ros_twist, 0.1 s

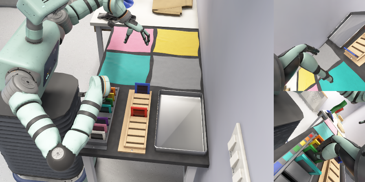R 383 -80 76, 0 3 -100, -5 100 3, 2, tips 13 32 104, 17 47 105, 4 46 106. L 500 137 233, 0 0 -100, -100 0 0, 81, tips 13 10 103, 18 -89 104, 3 -90 105. Base. Camera 628 -935 973, -8 71 -70, 99 11 0

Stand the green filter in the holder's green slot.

right_twist: {linear: {x: 0.000, y: 0.000, z: 0.000}, angular: {x: 0.00, y: 0.00, z: 0.00}}
right_gripper: {position: 0.005}
right_thumb: {thumb_x: 0.000, thumb_y: -0.022, thumb_z: 0.003}
right_index: {index_x: -0.001, index_y: 0.026, index_z: 0.003}
right_middle: {middle_x: 0.002, middle_y: 0.018, middle_z: 0.002}
left_twist: {linear: {x: 0.000, y: 0.000, z: 0.000}, angular: {x: 0.00, y: 0.00, z: 0.00}}
left_gripper: {position: 0.081}
left_thumb: {thumb_x: 0.000, thumb_y: 0.000, thumb_z: 0.000}
left_index: {index_x: 0.000, index_y: 0.000, index_z: 0.000}
left_middle: {middle_x: 0.000, middle_y: 0.000, middle_z: 0.000}
cmd_vel: {linear: {x: 0.000, y: 0.000}, angular: {z: 0.00}}
